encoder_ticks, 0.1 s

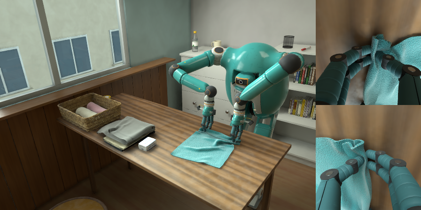R joints 87 51 -82 117 63 -78 -90, 424 -101 778, 17 0 -99, -99 0 -17, 2, tips 0 -16 145, 12 3 147, -12 3 146. L joints 121 42 -123 114 -103 45 100, 429 91 778, 15 -1 -99, 99 -1 15, 4, tips 0 20 144, 12 -1 145, -12 1 146. Torso joints 436. Base. Camera 1623 623 1557, -67 -62 -40, -66 75 -6
3037,2627,1112,3384,2768,1163,1020,2,0,-16,145,12,3,147,-12,3,146,3425,2529,649,3350,878,2556,3187,4,0,20,144,12,-1,145,-12,1,146,436,0,0,2048

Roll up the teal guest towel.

3044,2636,1119,3406,2782,1151,1028,0,0,-3,141,12,-7,143,-12,-4,143,3437,2543,655,3372,893,2565,3183,0,0,13,142,12,5,143,-12,7,143,436,0,0,2048
